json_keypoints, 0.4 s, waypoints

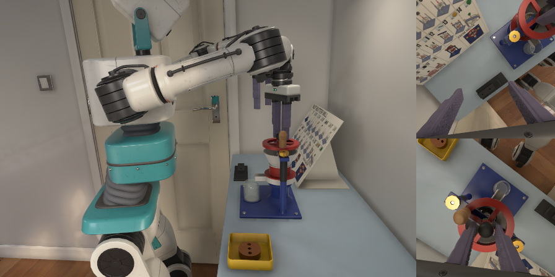R 486 18 246, 0 -1 -100, -26 97 0, 37. L 488 239 318, 0 0 -100, -66 -75 0, 90. Base. Camera 186 -839 495, 6 96 -27, 99 -8 -6
{"right": {"points": [486.5, 18.7, 366.1, 493.5, -9.5, 246.2, 478.9, 45.6, 246.0]}, "left": {"points": [488.0, 238.8, 437.8, 451.1, 197.6, 317.9, 524.2, 280.0, 317.7]}, "base": [0.0, 0.0, 0.000]}

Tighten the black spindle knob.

{"right": {"points": [486.8, 18.5, 365.9, 512.3, 6.6, 245.8, 460.1, 29.5, 246.0]}}
